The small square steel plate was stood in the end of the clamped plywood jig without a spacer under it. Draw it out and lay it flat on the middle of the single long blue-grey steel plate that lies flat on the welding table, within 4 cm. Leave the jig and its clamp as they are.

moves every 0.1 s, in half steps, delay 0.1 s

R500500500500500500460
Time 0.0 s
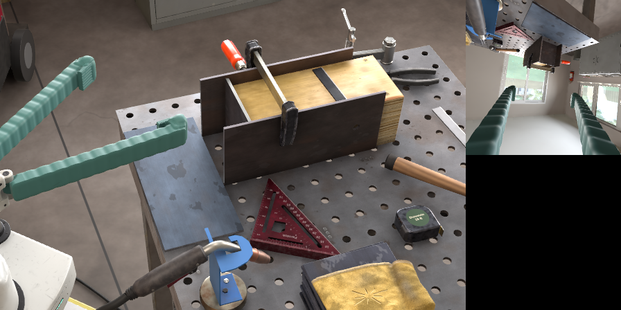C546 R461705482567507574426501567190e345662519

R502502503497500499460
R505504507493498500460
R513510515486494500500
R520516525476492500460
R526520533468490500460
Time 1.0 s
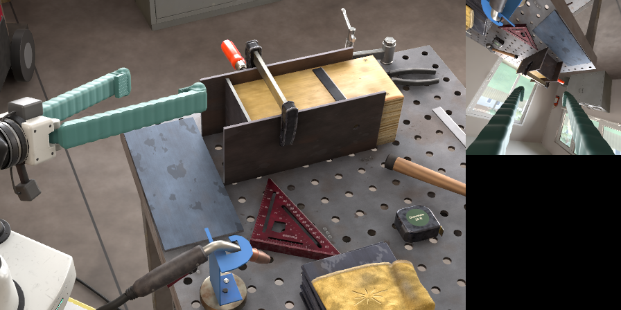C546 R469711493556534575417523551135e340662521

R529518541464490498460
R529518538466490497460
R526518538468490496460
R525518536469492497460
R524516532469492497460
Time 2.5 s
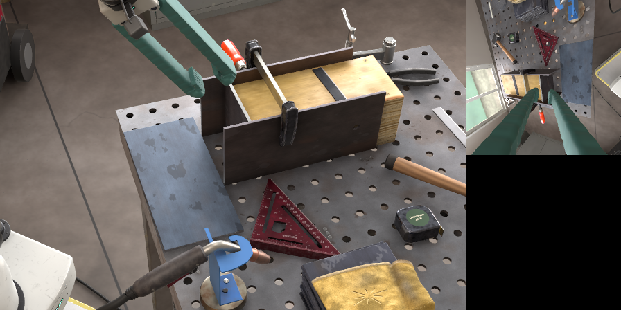C546 R489726518540584536411545493033e325663514

R521526520474490498500
R521526520473490497500
R520528518476490497500
R515522514482492498500
R513516508487494499500
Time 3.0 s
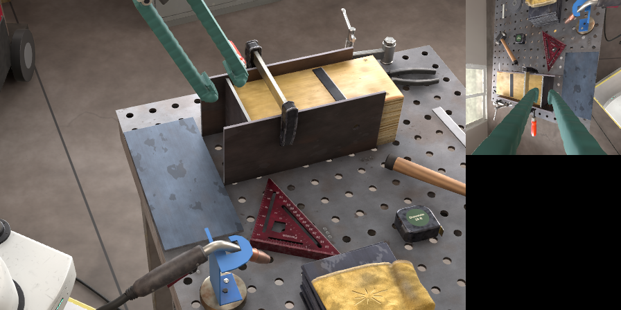C546 R495734524538591516413541473033e328663507

R505506504
hold
hold
hold
R504512502
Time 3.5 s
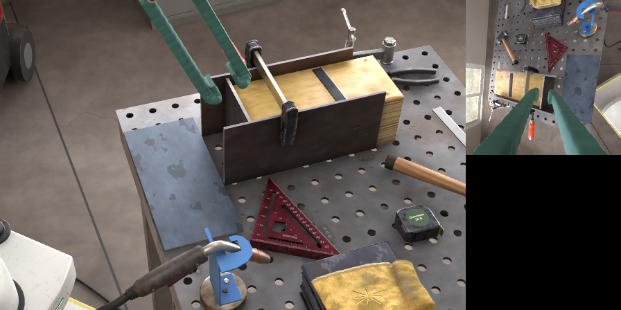C546 R496735525538591513414541470033e329663506

R511524505
R516536506
R517544507
R517544507
R515538507
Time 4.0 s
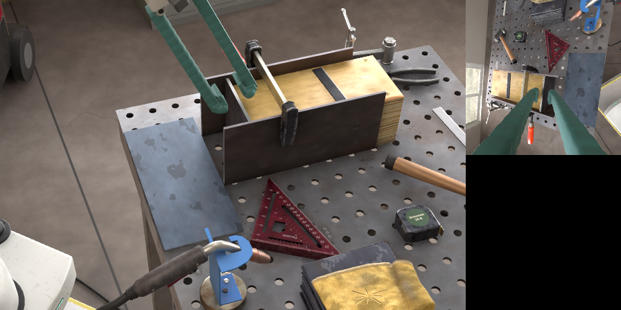C546 R499743526538591514414541470033e331663506

R512528504
R508522502499500498467
R506514501
R501506502
R503502501
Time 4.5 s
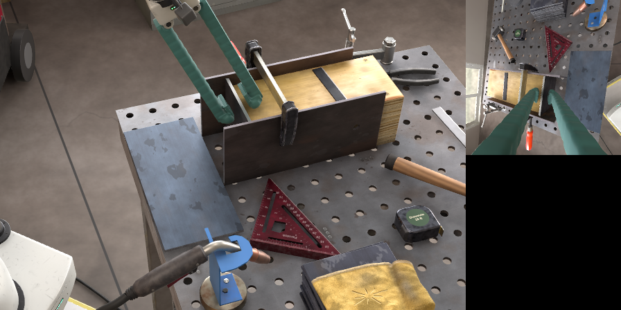C546 R502750527539591513414541470030e333662506

hold
hold
hold
R500500500
hold
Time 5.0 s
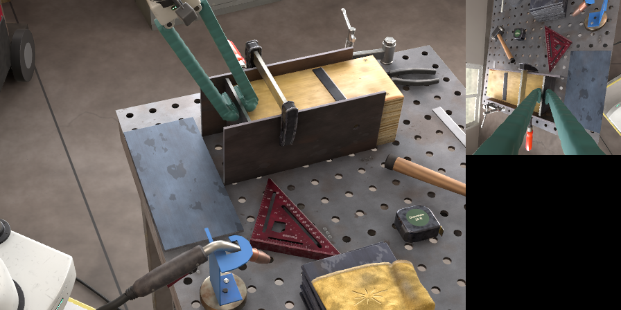C546 R502750527538592513414540470011e334662506

hold
hold
R502500499
R496500498
R488500496
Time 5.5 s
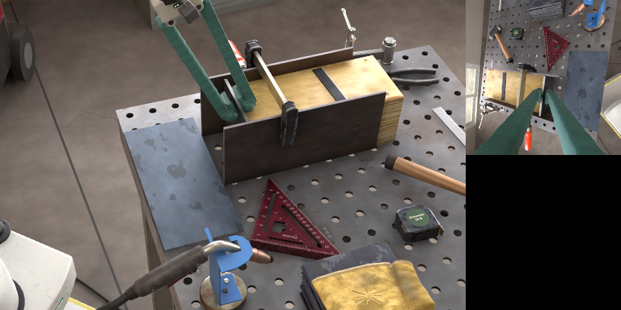C546 R501750527536593512413538470009e335662506

R478500493
R468500488
R461498486
R454490483
R445484480503500493500
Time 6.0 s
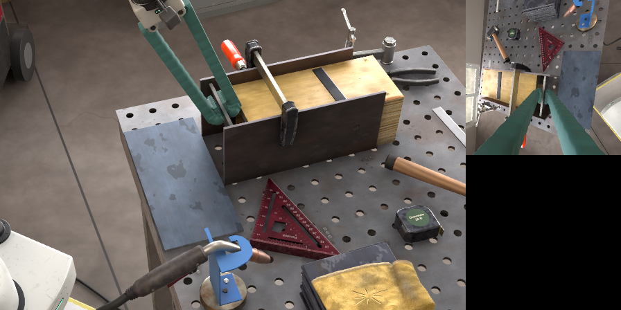C546 R493750524537592513413539470005e327663506

R439484479503500493500
R439486479503500493500
R442490479499500496500
R449494482498500497500
R464498486499500498500
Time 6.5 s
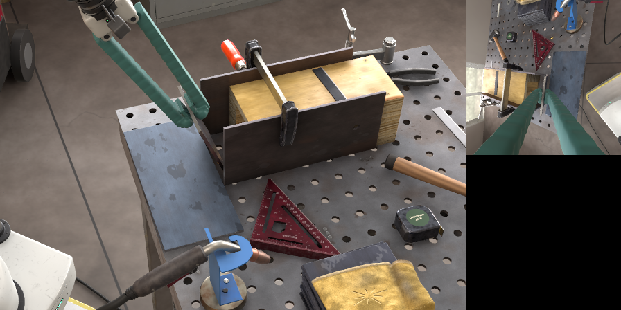C546 R478747519543589515416545470005e307667509

R475496493
hold
R496498498
hold
hold
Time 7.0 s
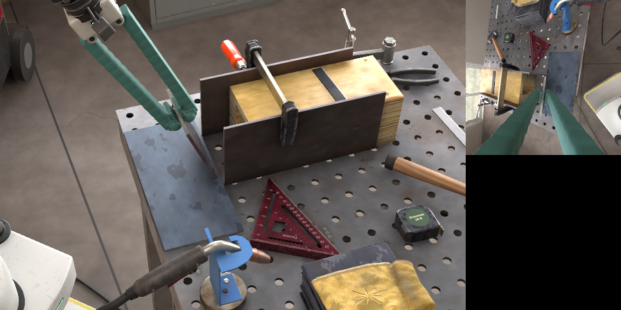C546 R474747517543589515416545470005e301668510

hold
R497498495501502494500
R493500490503502491500
R487500477506506484500
R488504465505510482500
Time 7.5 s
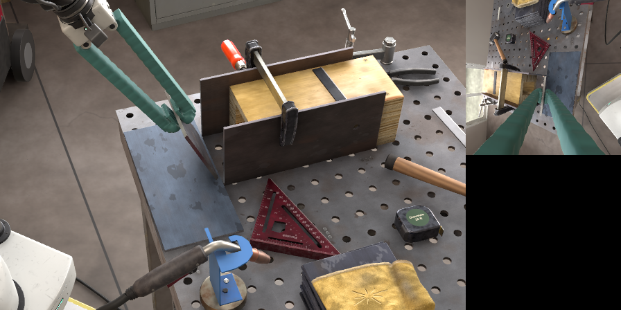C546 R473748516547587517418550472005e298669512

R486510459503512483500
R485520457501512487500
R476526468500508490500
R466532480499506491500
R456538486498504494500
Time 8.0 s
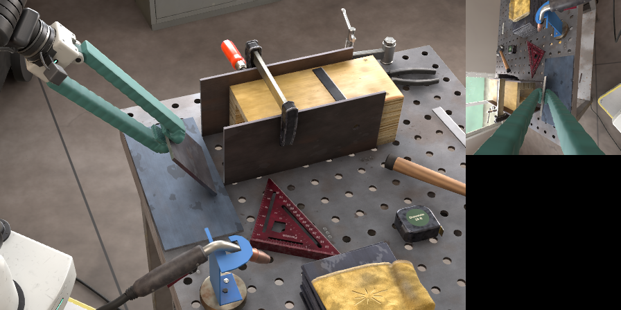C546 R469753507560578516424562481005e284675526

R450544488
R455554488
R456562486
R459572487
R466574490495500511500
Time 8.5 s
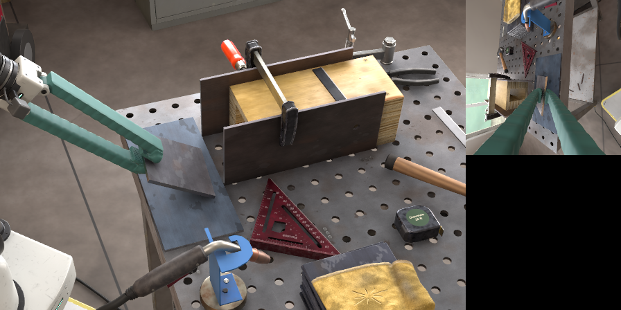C546 R458764504566573517429568482008e275682545

R474570491497500509500
R481564494498502508500
R485554496497502509500
R489546498496502512539
R492534498497500514500
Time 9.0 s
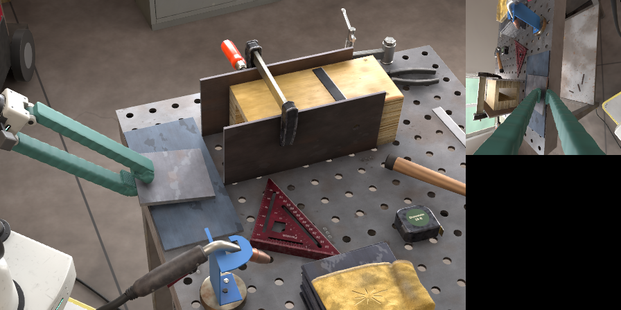C546 R454777503570569517433572483014e277686559

R493524497
hold
hold
hold
hold
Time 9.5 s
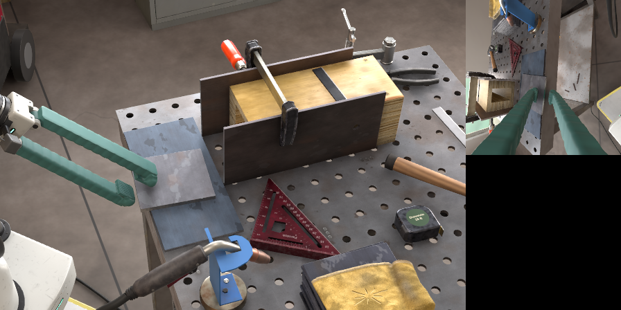C546 R453781503566573517429568482043e276684554

R500500500500500500500
hold
hold
hold
R496498501499500503540
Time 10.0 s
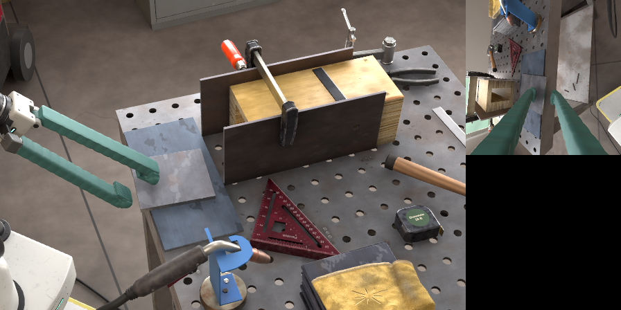C546 R453781503566573517429568482053e276684553

R492492498498500508540
R485478496496500515540
R479464495494500523540
R479442495494500523540
R485426496496500522537
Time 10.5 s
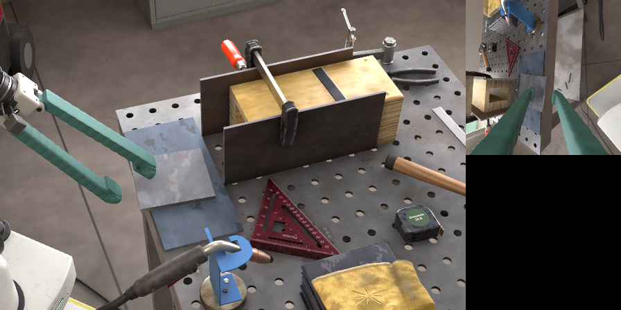C546 R450775502556582514421558480067e274683545

R489418498497498517500
R496420498497498514500
R498422501500498510500
R503430501
R501448502501500502500
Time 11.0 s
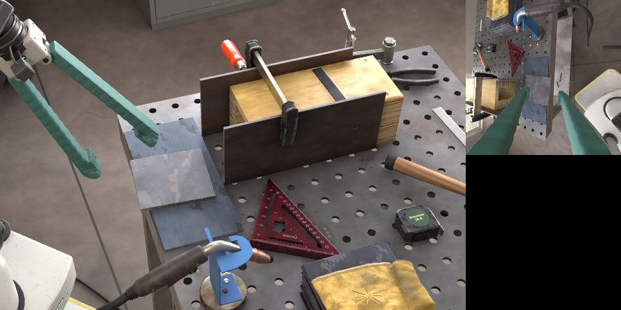C546 R448754501545589511414546478100e279678530

R500470500
R501486502
R501496502
hold
hold
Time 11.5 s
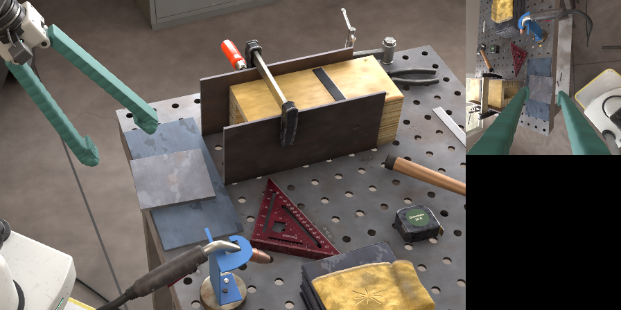C546 R448748502544589511414546479100e281677530

hold
hold
hold
hold
hold
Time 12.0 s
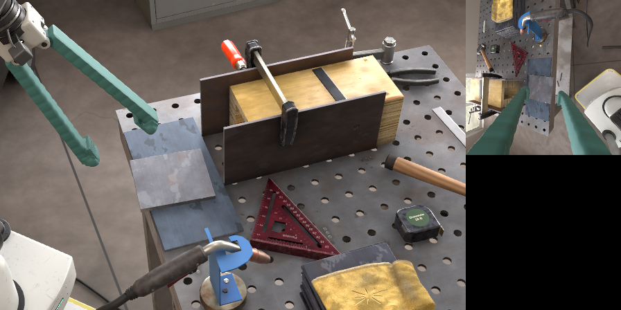C546 R448748502545589511414546479100e281677530

hold
hold
hold
hold
hold
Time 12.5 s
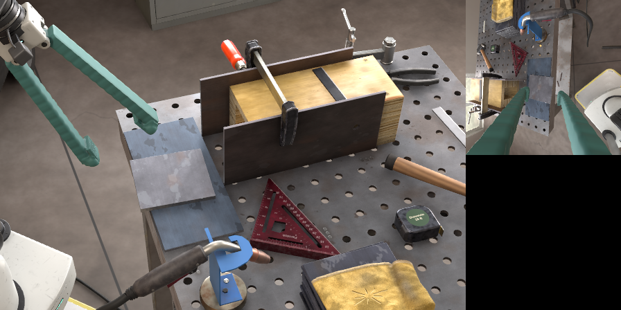C546 R448748502545589511414546479100e281677530

done
